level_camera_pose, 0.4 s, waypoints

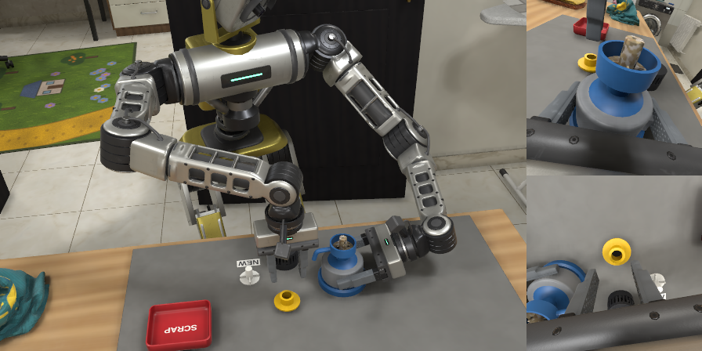R -2 771 768, 0 100 0, -99 0 -15, 45. L 102 818 825, -95 29 -7, -8 0 100, 84. Base. Camera 866, -4 58 82, 100 6 0
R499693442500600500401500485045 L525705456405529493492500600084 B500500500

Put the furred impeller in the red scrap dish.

R511677448500600500403500478045 L525705456405529493492500600074
